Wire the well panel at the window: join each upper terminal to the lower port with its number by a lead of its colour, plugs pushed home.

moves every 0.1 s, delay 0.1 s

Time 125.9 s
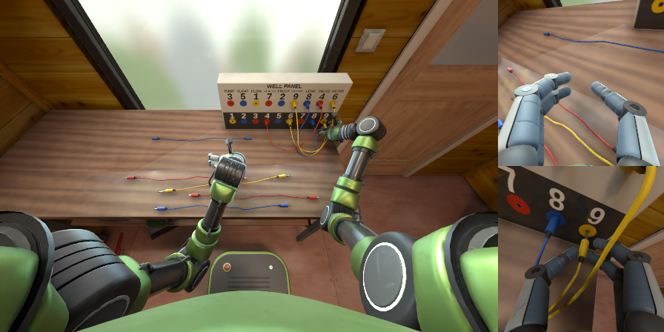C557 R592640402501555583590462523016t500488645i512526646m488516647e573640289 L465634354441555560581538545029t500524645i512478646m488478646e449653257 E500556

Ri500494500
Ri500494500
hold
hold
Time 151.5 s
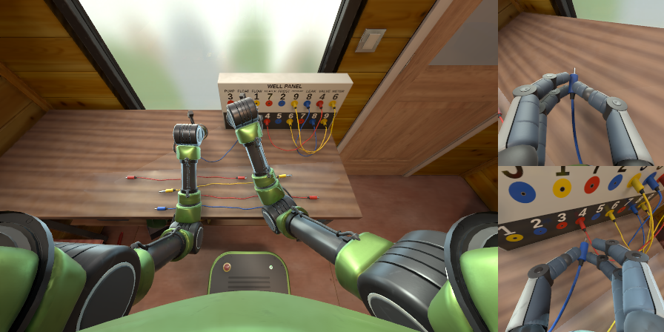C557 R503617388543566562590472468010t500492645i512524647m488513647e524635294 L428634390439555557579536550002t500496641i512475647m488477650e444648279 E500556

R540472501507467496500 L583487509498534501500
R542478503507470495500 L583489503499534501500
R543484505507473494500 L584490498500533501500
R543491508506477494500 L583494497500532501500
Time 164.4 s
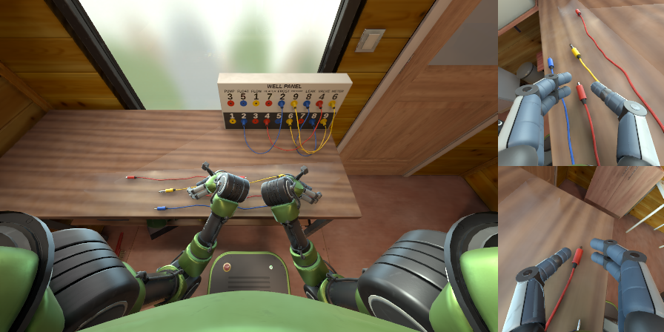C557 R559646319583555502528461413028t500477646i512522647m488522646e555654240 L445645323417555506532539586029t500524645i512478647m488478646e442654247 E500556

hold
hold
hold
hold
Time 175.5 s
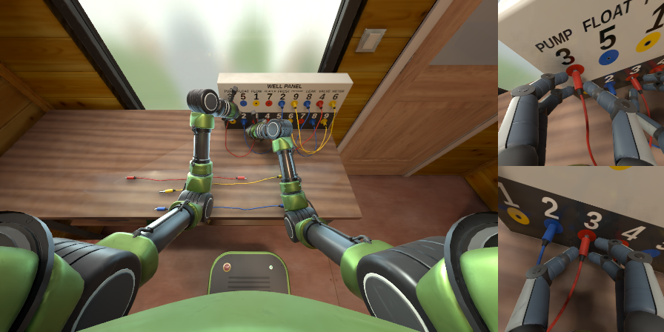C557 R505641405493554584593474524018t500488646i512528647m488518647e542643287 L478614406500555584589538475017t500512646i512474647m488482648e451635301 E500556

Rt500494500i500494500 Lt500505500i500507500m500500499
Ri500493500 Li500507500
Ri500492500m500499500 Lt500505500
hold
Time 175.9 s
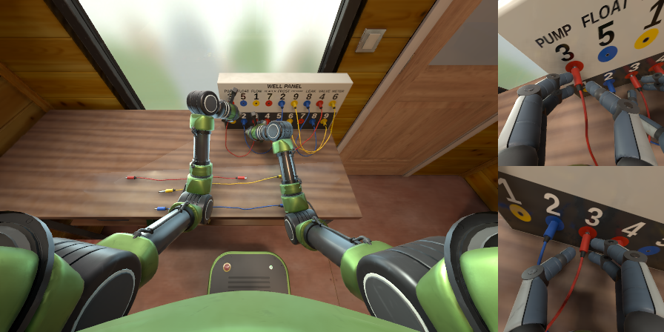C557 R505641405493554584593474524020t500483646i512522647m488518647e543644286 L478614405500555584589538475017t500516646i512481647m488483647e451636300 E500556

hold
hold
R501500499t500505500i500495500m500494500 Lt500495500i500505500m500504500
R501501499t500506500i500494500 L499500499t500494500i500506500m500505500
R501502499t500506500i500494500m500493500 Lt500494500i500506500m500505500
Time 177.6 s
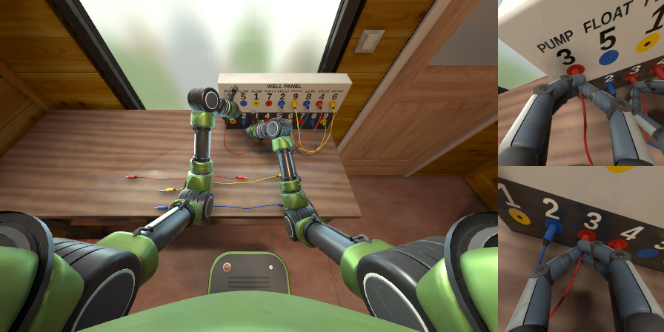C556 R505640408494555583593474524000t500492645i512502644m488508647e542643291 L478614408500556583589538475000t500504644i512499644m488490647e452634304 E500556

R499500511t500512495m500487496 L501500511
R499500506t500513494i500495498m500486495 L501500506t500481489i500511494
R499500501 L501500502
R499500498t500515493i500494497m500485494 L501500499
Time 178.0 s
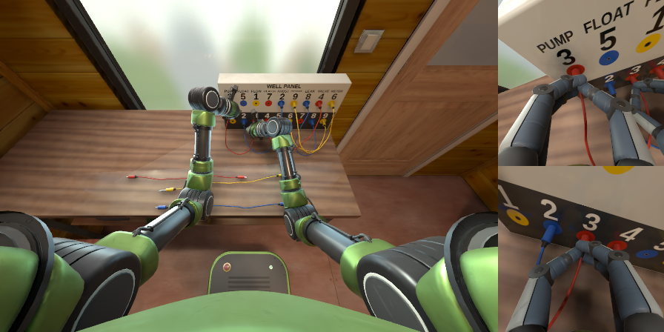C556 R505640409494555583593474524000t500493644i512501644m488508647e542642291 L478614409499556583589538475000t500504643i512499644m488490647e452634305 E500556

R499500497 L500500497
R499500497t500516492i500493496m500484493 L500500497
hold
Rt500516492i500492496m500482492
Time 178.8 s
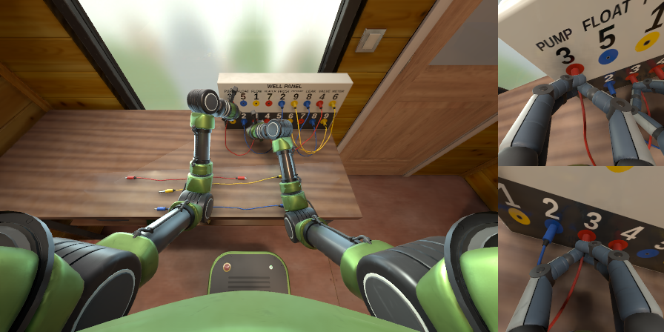C557 R505640406494554584593474524000t500495644i512501644m488509648e542643287 L478614406500555583589538475000t500503643i512498644m488489647e451635301 E500556

L501498498
R499498498 L501498498i500504498
L501498497
hold
Rt500510495i500495498m500486494 Lt500490495i500506497m500513494
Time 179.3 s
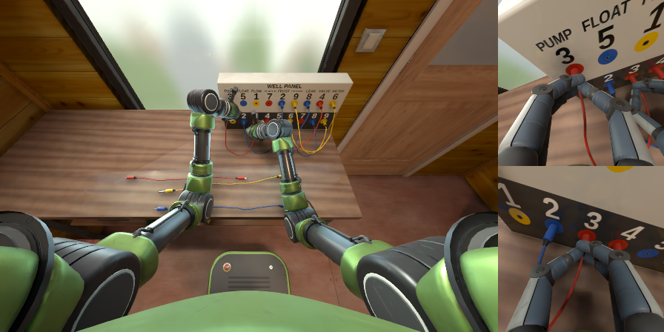C557 R505640405494554584593474524000t500495644i512502644m488509648e542643287 L478614405500555583589538475000t500504644i512497645m488489648e451635301 E500556

Rt500513494i500494497m500484493 Lt500488494i500508497m500515494
Rt500515492i500492496m500482492 Lt500486492i500509495m500517492
Rt500517491i500491495m500481491 Lt500484491i500511495m500518492
Rt500518489i500489494m500479489 Lt500482489i500512493m500520490
Rt500519489i500489494m500478489 Lt500482489m500521490
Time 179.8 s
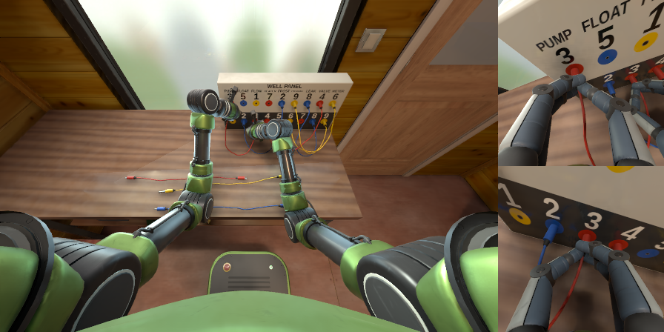C557 R505640405494554584593474524000t500495644i512501644m488509648e542643287 L478614405500555584589538475000t500503644i512498644m488489648e451635301 E500556

Rt500516491i500492496m500481491 Lt500485491i500509495m500518491
Rt500502497i500504500m500493495 Lt500499497i500497499m500507495
Rt500487501i500517502m500508498 Lt500515501i500484502m500494498
Rt500481502i500520503m500513499 Lt500520502i500480502m500489499
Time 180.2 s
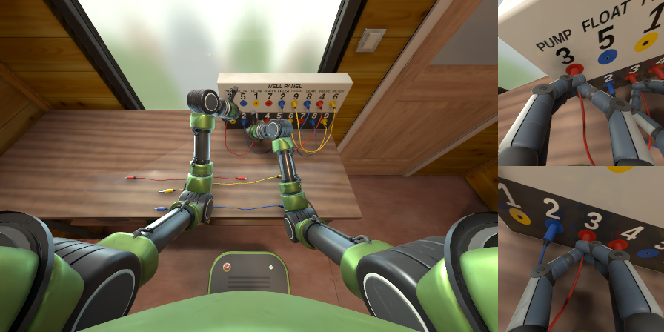C557 R505640405494554584593474524000t500495644i512502644m488509648e542643287 L478614405500555584589538475000t500503643i512498644m488489647e451635301 E500556

Rt500480503m500514500 Lt500521503m500488500
Rt500490501i500509501m500509500 L500499499t500510502m500492501
Rt500497500m500503500 Li500497501m500497501
Rt500501500 Lt500499500
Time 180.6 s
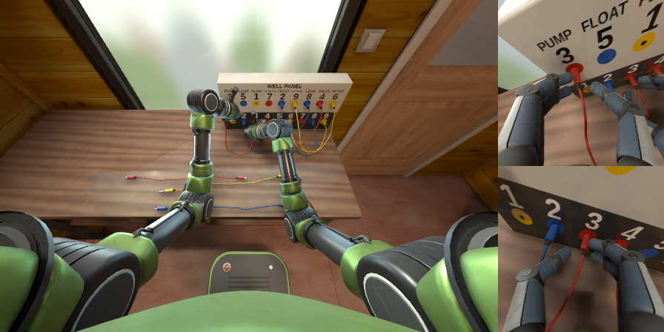C557 R505640405493554584593474524028t500476646i512521647m488522646e542643287 L478613405500555584589538475028t500524645i512479646m488478646e452635301 E500556

R501499498 L500499498
R501499495 L500499495m500501500
R501494489 L500497493
R502487480 L499493491
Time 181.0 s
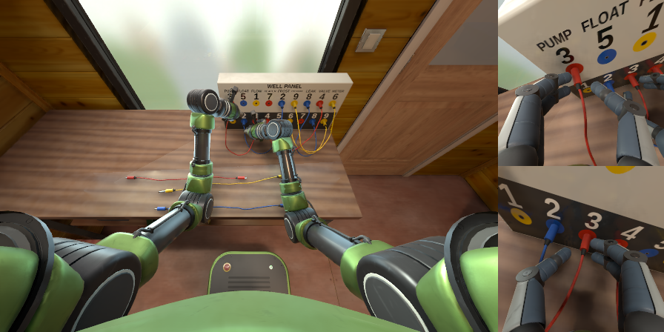C557 R505640405493554584593474524029t500477646i512522646m488523646e542644287 L478613405500555584589538475028t500523646i512478647m488477647e452635301 E500556

R503474467 L499487488499498500500
R504461454500501500500 L498482482498496500500
R506453442500505499500 L497482472497491500500
R507450435500510499500 L495487460497484500500
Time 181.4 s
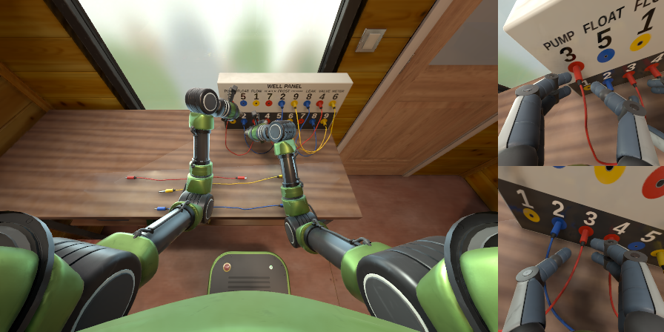C557 R506633397493554584593474524029t500477646i512522646m488523646e543645283 L478611401499556583589538476028t500523645i512478647m488478647e452635301 E500556

R509456435499516499500 L489497448497476499500
R511470441497521499500 L481509438497468498500
R514487450494525499500 L472519433497464497500
R515503460493527499500 L464528432497463497500
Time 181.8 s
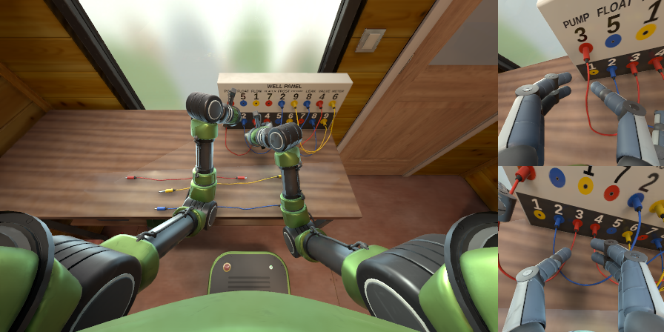C557 R508620377506555584596473511029t500477646i512522646m488523646e541648277 L474609387481559579593536495028t500523645i512478647m488478647e455639295 E500556

R516514467492528499500 L458532434497464497500
R517522471492528498500 L454534436497464498500
R518525472492528498500 L452534437498465499500
R519527473492529497500 L450534439498465500500
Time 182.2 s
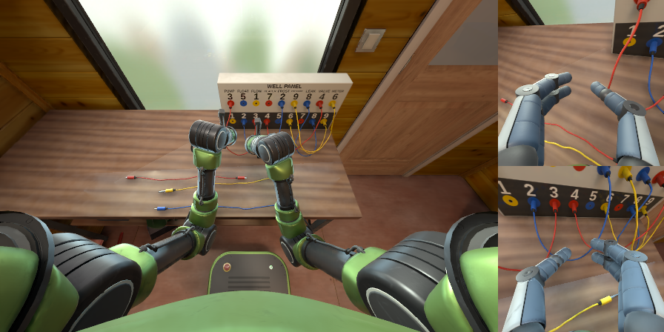C557 R514622365530561573595472485029t500477646i512522646m488523646e539649272 L461618366455562564589533530028t500523645i512478647m488478647e454648278 E500556

R520528473493530496500 L447534441498464501500
R521528473494532495500 L445533443498464502500
R522529473496533494500 L444532445498463504500
R522528473498535494500 L443531448498462505500
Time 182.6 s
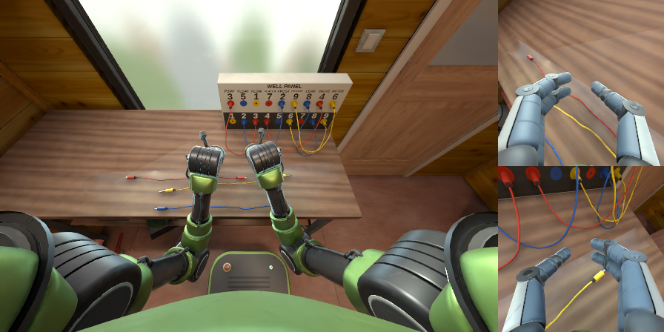C557 R521632356554565554584466458029t500477646i512522646m488523646e538651267 L444629347434563541571534561028t500523645i512478647m488478647e448653261 E500556

R521526473501536493500 L445530453499461507500
R520525474504536492500 L447530460501461508500
R517525478506532492500 L455529470502466508500
R513525484506524494500 L466529483502474506500
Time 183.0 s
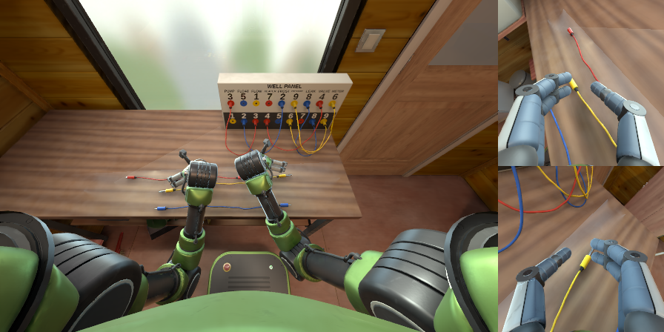C557 R528640347575560528559460430029t500477646i512522646m488523646e538651264 L426639331420559509538538584028t500523645i512478647m488478647e443654248 E500556

R508521491505516496500 L479523492501484504500
R504513495 L490515498501492503500
hold
L499502499500499501500
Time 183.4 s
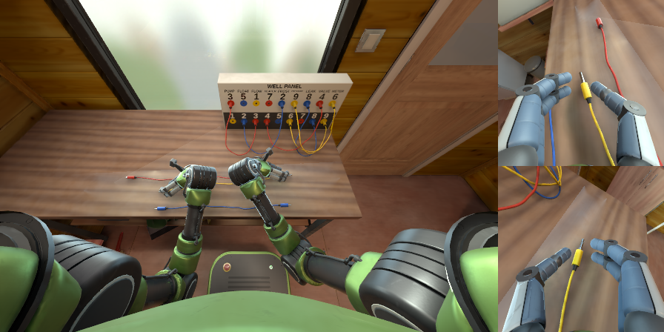C557 R532647343583554514539462416029t500477646i512522646m488523646e539652261 L417647326417555491515538591028t500523645i512478647m488478647e441654244 E500556

L500500499
hold
hold
hold
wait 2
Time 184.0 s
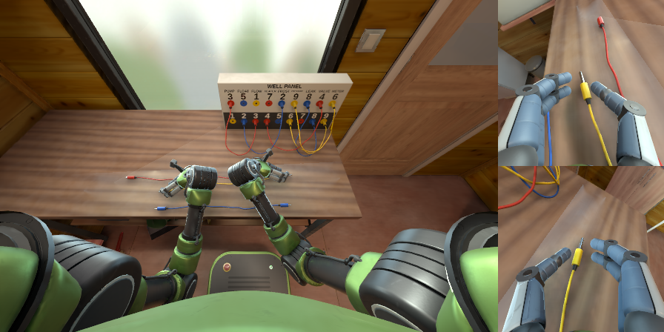C557 R532648343583554513538462416029t500477646i512522646m488523646e539652261 L417648326417554490514538591028t500523645i512478647m488478647e441654244 E500556

R501500500 L501499500
hold
L501500500
L500500500
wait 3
R499505500500501500500t500502499 L501505501500499500500t500498499i500502499m500503499
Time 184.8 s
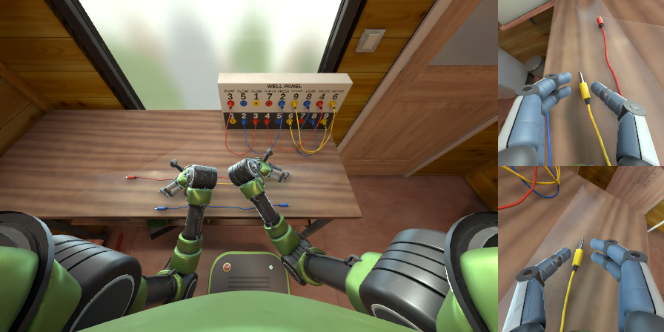C557 R532648343583554513538462416029t500477646i512522646m488523646e539652261 L417648327417554490514538591028t500523645i512478647m488478647e441654244 E500556

R498510500t500509497i500494498m500494498 L502511502t500490497i500508498m500509498
R498514500500502500500t500504500i500497500m500497500 L502515502500498500500t500498499i500502499m500503499
R499514499t500506498i500495499m500495499 L502515501t500490497i500508498m500508498
R500510499t500514495i500488497m500488497 L501510499t500502502i500499501m500499501
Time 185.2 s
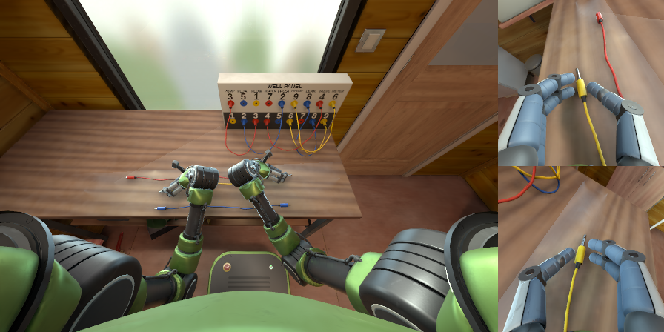C557 R531651343583554512537462415020t500482644i512519646m488519646e540652261 L417651327417554488512539591018t500518644i512482646m488483646e441654244 E500556

R500506499t500501500i500499500m500499500 Lt500497499i500503499m500503499
Rt500505499i500495499m500495499 Lt500505502i500497501m500497501
Rt500490504i500506502m500505502 Lt500506503i500498501m500497501
Rt500489504 L500502499t500508503
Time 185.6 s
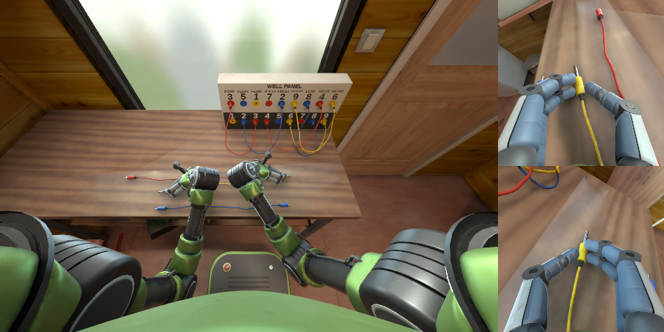C557 R531653343583554512537462415008t500489643i512513645m488515645e540652260 L417653328417554488512538592013t500514643i512484646m488484646e441654243 E500556

Rt500487504m500505502 Lt500509504
Rt500486504i500502501m500501501 Lt500503502i500493500m500509500
Rt500486504 Lt500490499m500515496
Rt500485504 Lt500480495m500514496
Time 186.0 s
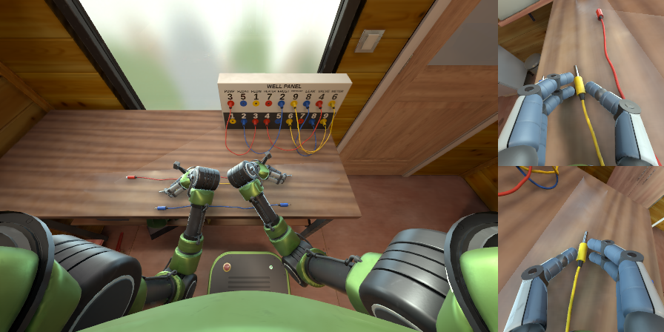C557 R531653344583554512537462415015t500486644i512518646m488519647e540652261 L417653328417554489512538592014t500514644i512479646m488486647e441654244 E500556

Rt500484504 Lt500480495m500514494
Rt500483504 Lt500479493m500520491
Rt500483504 Lt500477489
Rt500482505 Lt500476487m500524490
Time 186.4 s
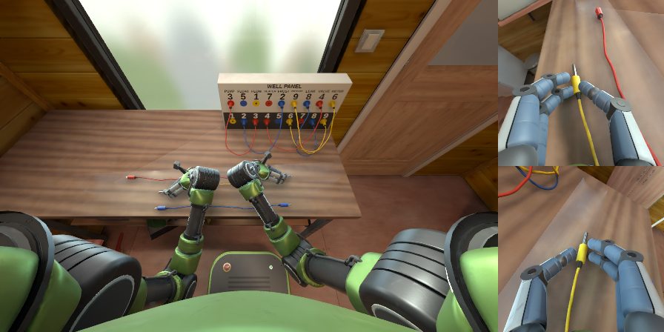C557 R531652344583554512536462415017t500485644i512518647m488519647e540652261 L417653328417554488512538592007t500504644i512476646m488483648e441654244 E500556

Rt500482505 Lt500479488m500526489
Rt500481504 Lt500483490m500530487
Lt500486492
Rt500481504
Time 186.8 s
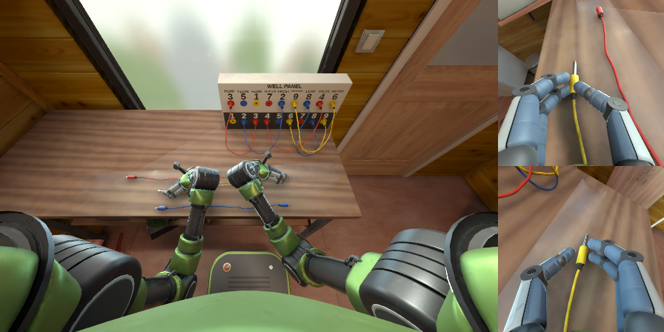C557 R531652344583554512536462415018t500483645i512518647m488519647e540652261 L417653328417554488512538592004t500498642i512475646m488479650e441654244 E500556

hold
Rt500481504
Rt500480504
hold
Rt500480503
hold
Rt500479503 L501500501
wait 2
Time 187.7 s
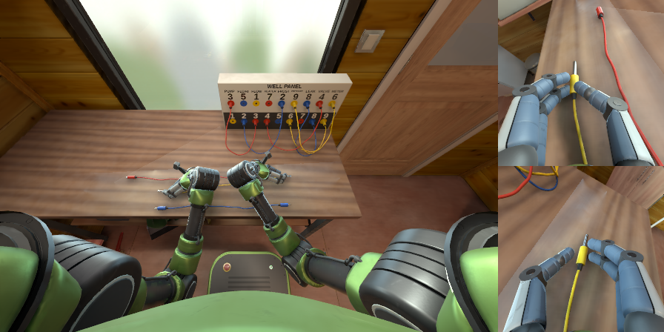C557 R531652344583554512536463415020t500481645i512518647m488519647e540652261 L417653328417554488512538592004t500498643i512475646m488479650e441654244 E500556

Rt500502500i500506500m500484496 L500500501
Rt500521495
hold
Rm500489496
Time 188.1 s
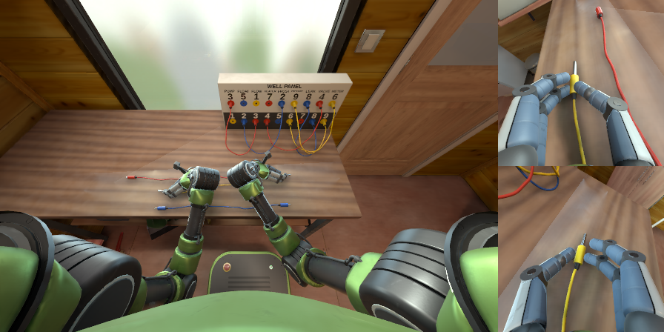C557 R531652344583554512537463415013t500486644i512522647m488510645e540652261 L417653328417554488512538592004t500498643i512475646m488479650e441654244 E500556

Rt500512496m500481492
Rt500512496
Rt500513496
Rt500514495m500479491
hold
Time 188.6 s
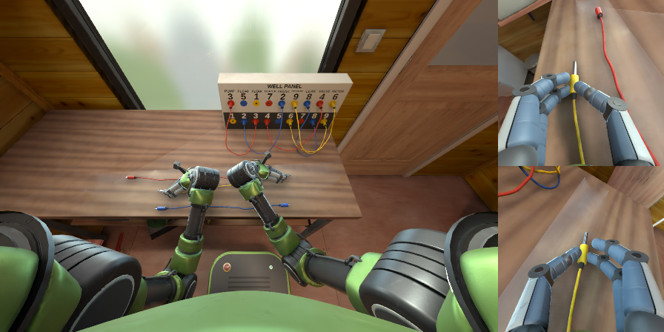C557 R531653344583554512537462415009t500493645i512524647m488514647e540652260 L417653328417554488512539591004t500498643i512475646m488479650e441654244 E500556

hold
R502496499500499500500 L501495500501501500500
R501491500500498500500 L501490501501502500500
R500484503500495500500 L502483504501505500500
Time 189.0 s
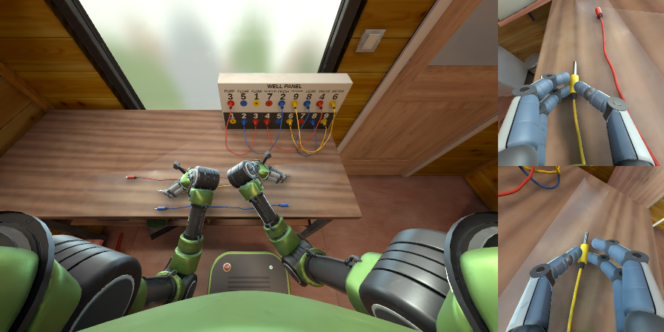C557 R531653344583554512537462415009t500493645i512524647m488514648e540652260 L417653328417554488512538591004t500498643i512475646m488479650e441654243 E500556

R498479506500491500500 L503478507500509500500
R496478509500487500500 L505478510500513500500
R496480511500485500500 L506480512500516500500
R496485510500485500500 L505485512500515500500
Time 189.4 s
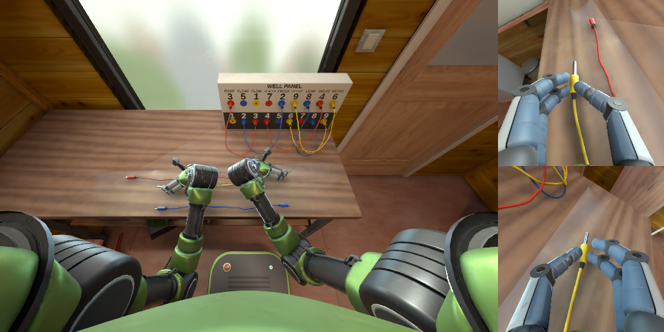C557 R531647345582554519544462419009t500493645i512524647m488514648e539652261 L418647330416555495520538590004t500498643i512475646m488479650e442654245 E500556

R497490508500488500500 L504490510500512500500
R498494505500492500500 L503494506500508500500
hold
hold
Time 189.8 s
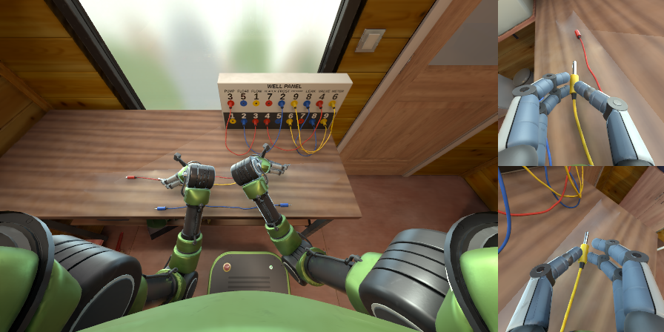C557 R529643349578554530555462426009t500493645i512524647m488514648e540652261 L419643334417555507532538587004t500498643i512475646m488479650e442654245 E500556

hold
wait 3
L500500498
hold
hold
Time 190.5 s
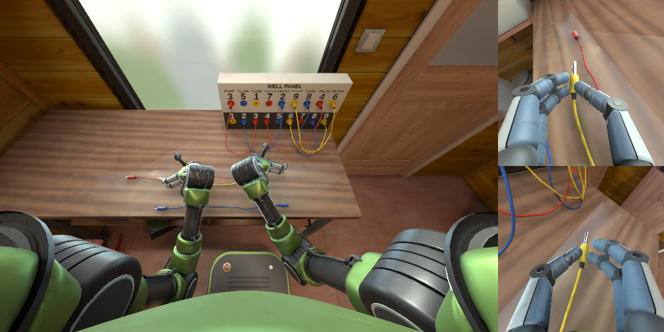C557 R529643349578554531556462426009t500493645i512524647m488514648e540652261 L419643334417555509534538586004t500498643i512475646m488479650e442654245 E500556

hold
L500499499 B500501500
B500510500
B501525500
B502540501
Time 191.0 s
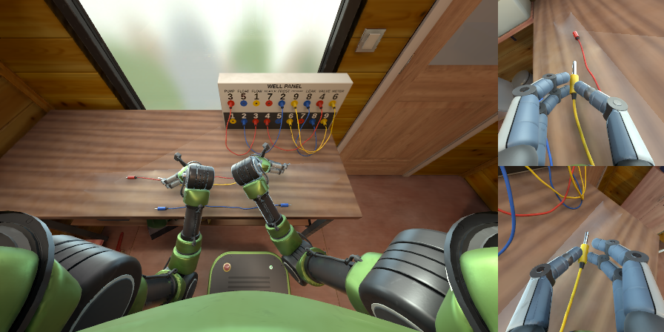C557 R529643349578555531556462426009t500493645i512524647m488514648e539652261 L419643334416554509534538586004t500498643i512475646m488479650e440654245 E500556

B502547501
B501545501
B501533501
B501516501
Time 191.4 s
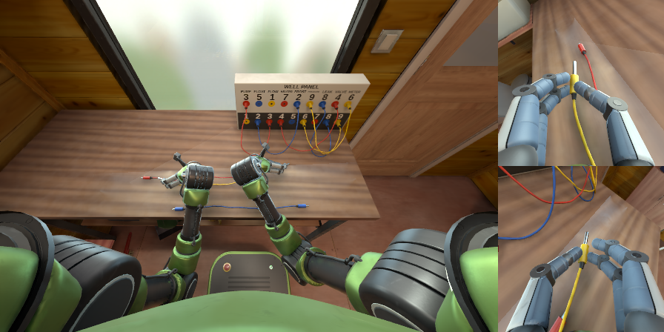C557 R529643349578554531556462426009t500493645i512524647m488514648e541652261 L420644334417555508534538586004t500498643i512475646m488479650e443654244 E500556

hold
hold
hold
hold
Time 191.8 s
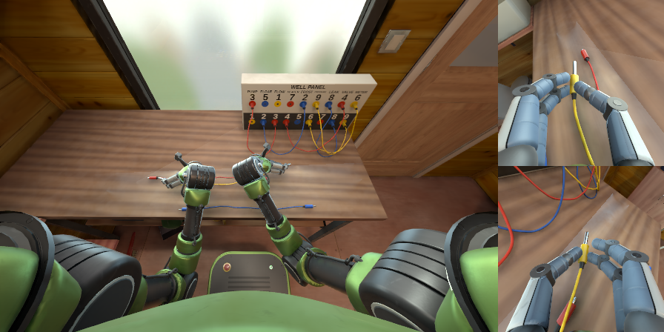C557 R530643349578554531556462426009t500493645i512524647m488514648e541652261 L420643334417555509534538586004t500498643i512475646m488479650e442654245 E500556

hold
hold
hold
hold
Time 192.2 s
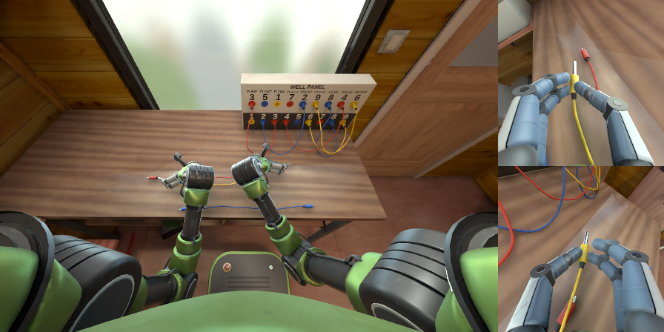C557 R529643349578554531556462426009t500493645i512524647m488514648e540652261 L420643334417555509534538586004t500498643i512475646m488479650e442654245 E500556

hold
hold
R499495490501497501500 L505498501500503499500
R498490482501493503500 L513497505500507498500
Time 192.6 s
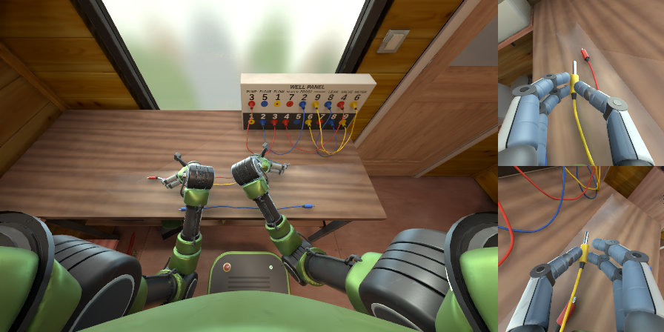C557 R529643349578554531556462426009t500493645i512524647m488514648e540652261 L419643334417555509534538586004t500498643i512475646m488479650e441654245 E500556

R494482478502488506500 L528494514500515496500
R491474480502484508500 L543491523501523495500
R486467489503481509500 L557486530502530493500
R483464500503479509500 L565482532504533492500
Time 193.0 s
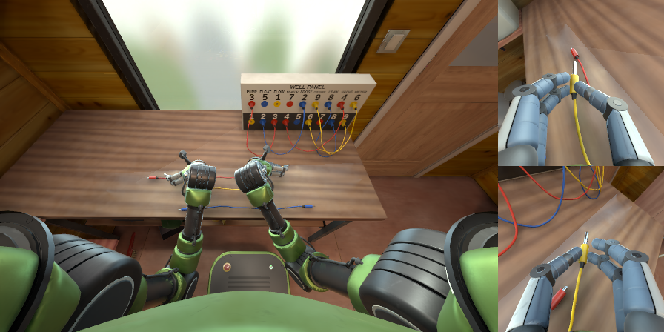C557 R528640345573557538563465431009t500494645i512524647m488515648e542653257 L424642337419557516543537582004t500498643i512475646m488479650e442654246 E500556

R482462512503478508500 L569475529506535491500
R482461523503478507500 L571470525508535491500
R482460534503478505500 L571466521509535491500
R484460543503478503500 L571463518510534492500
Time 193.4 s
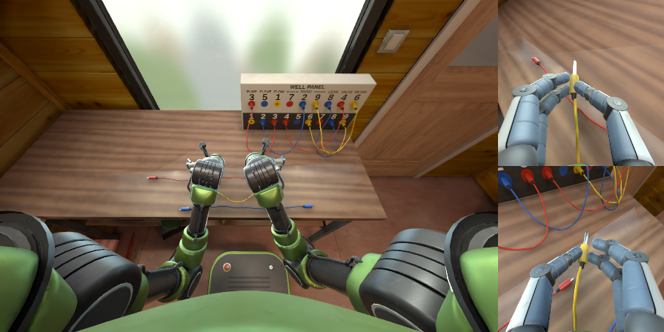C557 R521627347554562557582475449009t500494645i512524647m488515648e540652260 L448635348438562549575528560004t500498643i512475646m488479650e444654252 E500556

R487462553502476501500 L571463517510532492500
R492463561502475499500 L571464518510531493500
R499466568502473498500 L571468522509530493500
R507469572501472497500 L570476527507529495500
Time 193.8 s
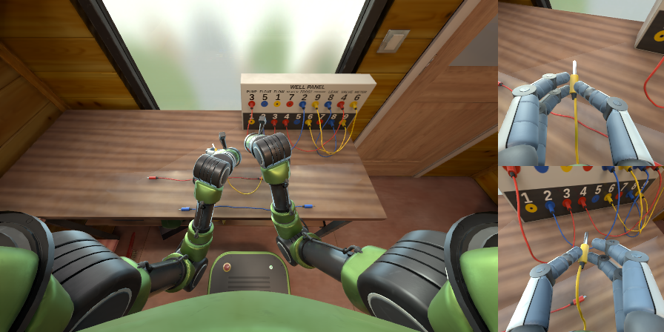C557 R516615363536562570593477471009t500494645i512524647m488515648e536648276 L471624355466559573594516531004t500498643i512475646m488479650e448653258 E500556

R516477570501471497500 L565491538503526496500
R523484565501472498500 L558506548499522498500
R528495553502475499500 L547522558496517500500
R529502541502480500500 L535532563494512501500
